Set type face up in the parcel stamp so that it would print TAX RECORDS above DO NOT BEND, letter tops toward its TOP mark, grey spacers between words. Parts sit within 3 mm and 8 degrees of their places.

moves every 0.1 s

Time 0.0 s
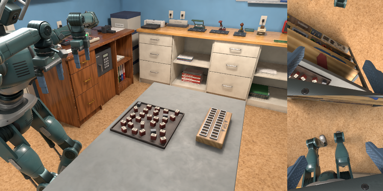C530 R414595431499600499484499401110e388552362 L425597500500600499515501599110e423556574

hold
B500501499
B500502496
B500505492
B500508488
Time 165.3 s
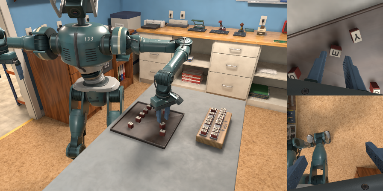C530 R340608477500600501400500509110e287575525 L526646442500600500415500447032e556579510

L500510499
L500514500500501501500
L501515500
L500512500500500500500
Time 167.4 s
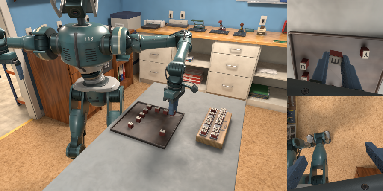C530 R340608477500600501400500508110e287575525 L541636445500600500449500414023e556570517

L551500512500452499500
L551500512500451499500
L551500513500451499500
L552500513500451499500
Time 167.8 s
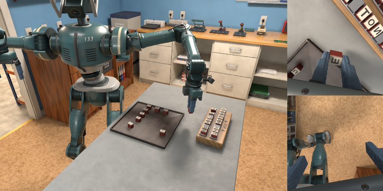C530 R340608477500600501400500509110e287575525 L562636451499600500518500402023e555564523

L551500512500452498500
L549501512500453499500
L543502511500458499500e501506499
L535504509500466499500e502508496
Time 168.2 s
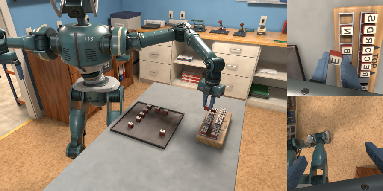C530 R340608477500600501400500509110e287575525 L583637456499600500576500435023e555564523

L522504504500479499500
L511503502500490499500
L503502501500497500500
L501500501500499500500
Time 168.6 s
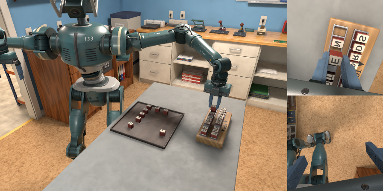C530 R340608477500600501400500509110e287574525 L589638457500600500588500452023e555565522

L500500500
hold
L499501499
L500507500
L500514500
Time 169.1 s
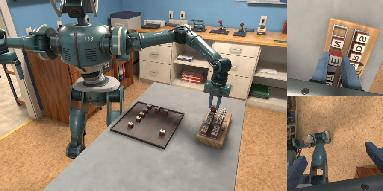C530 R340608477500600501400500509110e287574525 L589639457500600500588500453023e555566521

L500516500
L500514500
L500510500
L500507500
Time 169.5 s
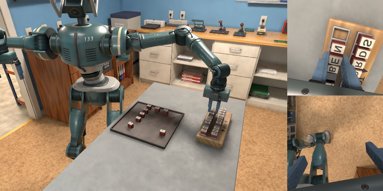C530 R340608477500600501400500509110e287574525 L589645457500600500588500453023e555567520

L500504500
hold
hold
L500502500501500500510
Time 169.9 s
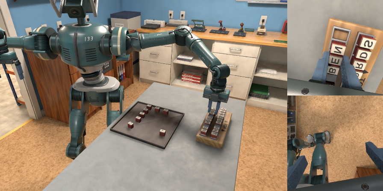C530 R340608477500600501400500509110e287574525 L589646457500600500588500453023e555567520

L500502500501500500509
L500501500500500500500
hold
L500498500
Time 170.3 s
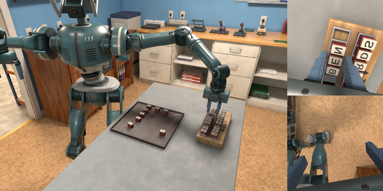C530 R340608477500600501400500509110e287574525 L589646457500600500588500453032e555568520

L500493500
L500488500
L498484500500502500500
L493483499500506500500
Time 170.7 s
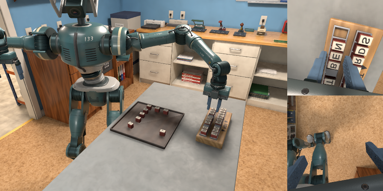C530 R340608477500600501400500509110e287574525 L588641457500600500587500451032e555566521

L483488497500516500500
L472496496500527501500
L462500494500537501500
L455500494500544501500
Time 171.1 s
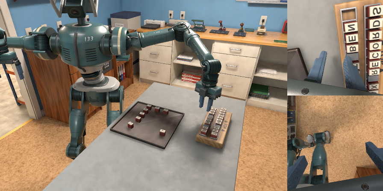C530 R340608477500600501400500509110e287574525 L575639455500600500558500418032e555563523

L451500493500547501500
L450500493500548501500e500502502
L451500493500547501500e501505499
L450500493500548501500e502508496
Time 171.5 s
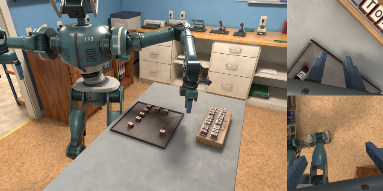C530 R340608477500600501400500509110e287575525 L554639452500600500491500400032e554563524

L451500493500547501500
L450501493500548501500
L450501493500548501500
L450500494501547501500
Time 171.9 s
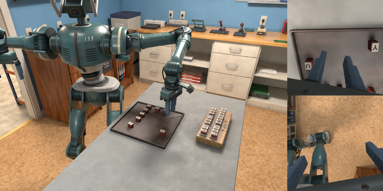C530 R340608477500600501400500508110e287574525 L533639449500600500428500430032e555568520

L450500494500547501500
L450500493500548501500
L451500493500547501500
L450501492500548501500
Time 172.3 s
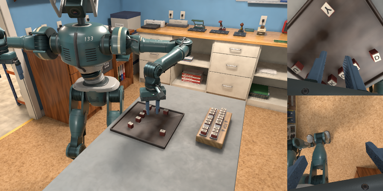C530 R340608477500600501400500509110e287574525 L512639446500600500400500494032e555580509

L451502493500547501500
L453503494500545500500
L458509494500540500500
L465515496500533501500
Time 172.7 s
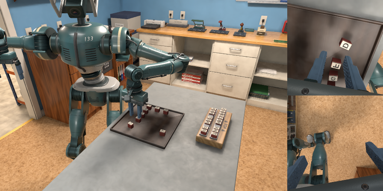C530 R340608477500600501400500509110e287574525 L493642443500600500416500554032e550595494

L478515497500521501500
L489510499500511500500
L496505500
hold
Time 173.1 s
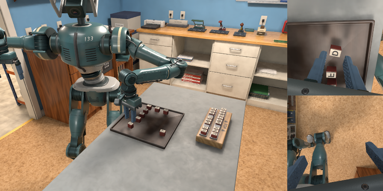C530 R340608477500600501400500508110e287574525 L488645443500600500425500566032e546600489

hold
hold
L500505500
L500510500500499500500
L500514500
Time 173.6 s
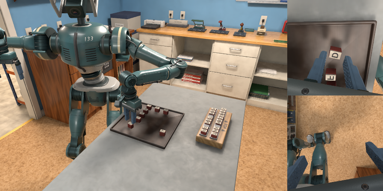C530 R340608477500600501400500509110e287574525 L488648443500600500424500565032e546601489

L500515500
L500513500
L500508500e501498500
L500504500
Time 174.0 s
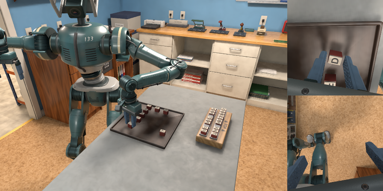C530 R340608477500600501400500509110e287575525 L488653443500600500424500565032e546602490

L500501500500499500484
hold
hold
hold
L500499500
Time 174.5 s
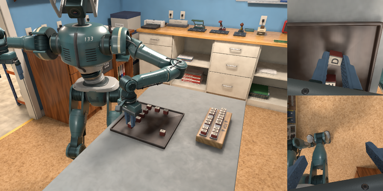C530 R340608477500600501400500509110e287575525 L488653443500600500424500565023e546601490

L500493500500500500492
L500484499
L500471499
L501463500
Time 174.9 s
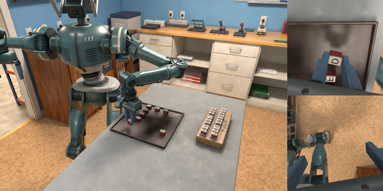C530 R340608477500600501400500509110e287575525 L488646442500600500424500565023e547600489

L506468501500496500500
L513480502500489500500
L525491505500477500500
L538497509500465500500
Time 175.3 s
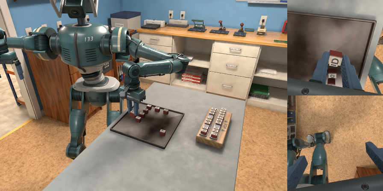C530 R340608477500600501400500509110e287575525 L494636444500600500414500551023e550594493

L549500511500456500500
L555500512500451499500
L557500512500448499500
L557500513500448499500
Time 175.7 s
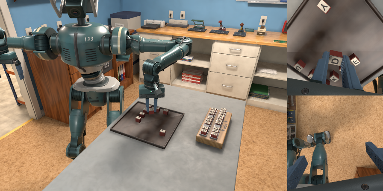C530 R340608477500600501400500509110e287575525 L516636449500600500401500483023e556576512

L558500513500448499500
L557499512500449499500e496469529
L556499512500449499500e495477523
L557500512500449499500e495482519
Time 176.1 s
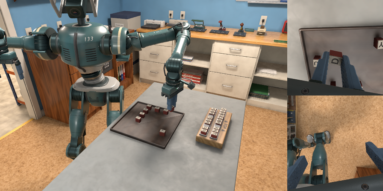C530 R340608477500600501400500509110e287575525 L540636454500600500441500419023e554562525

L557500513500449499500e496488515
L556500512500449499500
L557500512500448499500
L556500513500449499500
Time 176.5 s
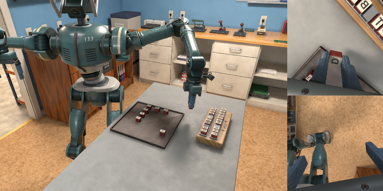C530 R340608477500600501400500509110e287575525 L565636460499600500513500401023e553558529

L556500512500449499500
L555501512500450499500
L548503510500456499500
L538504509501465499500
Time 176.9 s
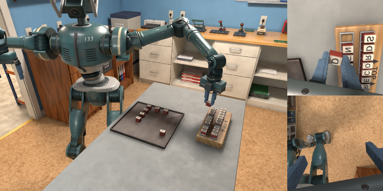C530 R340608477500600501400500509110e287575525 L587637465499600500575500434023e553558527

L524504506501478499500
L512503503500489499500
L504502500500496499500
L501500500
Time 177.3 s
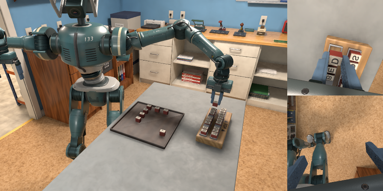C530 R340608477500600501400500509110e287575525 L594638467500600500588500453023e554560525

hold
hold
L499507500
L499514500
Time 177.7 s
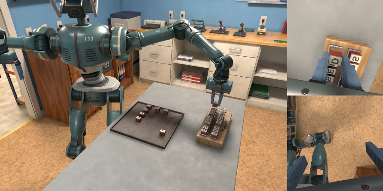C530 R340608477500600501400500509110e287575525 L594640467500600500588500453023e554560525

L499516500
L500513500
L500510500
L500508500
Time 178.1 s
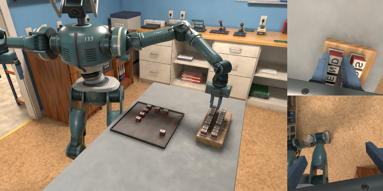C530 R340608477500600501400500509110e287575525 L594645467500600500588500453023e554562524

hold
hold
hold
L500501500500500500510
L500501500500500500509e501504502
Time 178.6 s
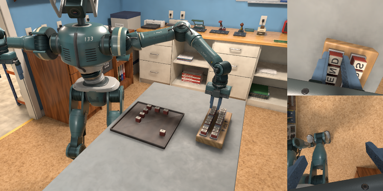C530 R340608477500600501400500509110e287575525 L594646467500600500588500453027e554562523

hold
L500500500
L500496500
L500488500
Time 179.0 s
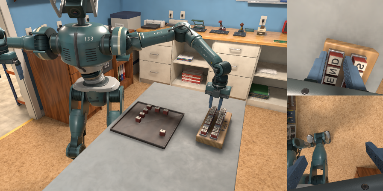C530 R340608477500600501400500509110e287574525 L594646467500600500588500453032e555563524

L501475502
L501462505
L502453515500500501540
L505450530500500500540
